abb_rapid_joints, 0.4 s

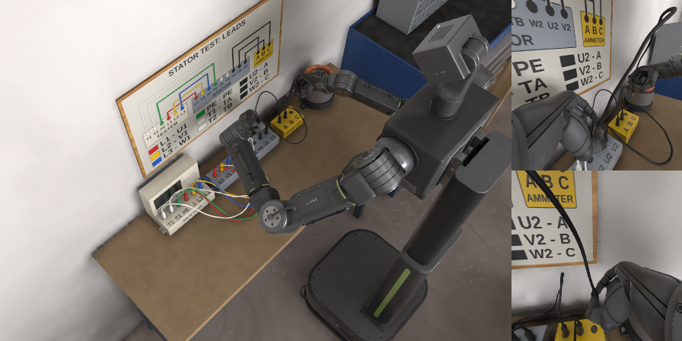R joints 12 12 -27 108 -2 -58 73, 555 -58 1016, 35 56 -75, 89 -45 8, 2, tips 16 28 91, 16 48 92, 6 38 52, -8 36 47, -18 35 43. L joints 30 37 -31 87 88 -59 -5, 536 136 1032, -25 -59 -77, -87 49 -9, 1, tips 13 -29 91, 16 -48 92, 6 -38 53, -8 -36 47, -18 -35 43. Torso joints 881. Base. Camera -161 885 2383, 37 -38 -85, -71 -70 1
T_ROB_R: MoveAbsJ [11.9,12.2,-27.0,107.7,-1.5,-58.3,73.1], vmax, fine, tool0;
T_ROB_R: g_MoveTo 2.2;
T_ROB_R: Set_thumb [15.5,28.4,90.7];
T_ROB_R: Set_index [15.6,48.3,91.9];
T_ROB_R: Set_middle [5.5,38.2,52.3];
T_ROB_R: Set_ring [-8.2,36.1,46.7];
T_ROB_R: Set_little [-18.4,35.0,42.9];
T_ROB_L: MoveAbsJ [30.5,37.2,-30.8,86.9,88.1,-59.2,-4.8], vmax, fine, tool0;
T_ROB_L: g_MoveTo 1.2;
T_ROB_L: Set_thumb [13.4,-28.8,90.9];
T_ROB_L: Set_index [15.6,-47.6,92.4];
T_ROB_L: Set_middle [5.5,-37.7,53.0];
T_ROB_L: Set_ring [-8.1,-35.7,46.9];
T_ROB_L: Set_little [-18.2,-34.9,42.6];
Set_torso [880.9];
Set_base [0.0,0.0,0.0];

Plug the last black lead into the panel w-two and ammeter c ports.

T_ROB_R: MoveAbsJ [13.4,13.5,-28.8,98.9,1.7,-49.2,79.5], vmax, fine, tool0;
T_ROB_R: g_MoveTo 0.0;
T_ROB_R: Set_thumb [17.8,46.5,78.6];
T_ROB_R: Set_index [18.7,32.2,81.7];
T_ROB_R: Set_middle [5.5,38.2,52.2];
T_ROB_R: Set_ring [-8.3,35.4,47.2];
T_ROB_R: Set_little [-17.9,34.3,43.6];
T_ROB_L: MoveAbsJ [37.0,28.1,-32.5,63.0,93.5,-64.9,-16.0], vmax, fine, tool0;
T_ROB_L: g_MoveTo 0.0;
T_ROB_L: Set_thumb [17.1,-48.1,78.8];
T_ROB_L: Set_index [19.5,-30.0,79.8];
T_ROB_L: Set_middle [5.5,-37.8,52.9];
T_ROB_L: Set_ring [-8.2,-35.8,46.7];
T_ROB_L: Set_little [-18.0,-34.9,42.6];
Set_base [0.0,-0.2,0.0];
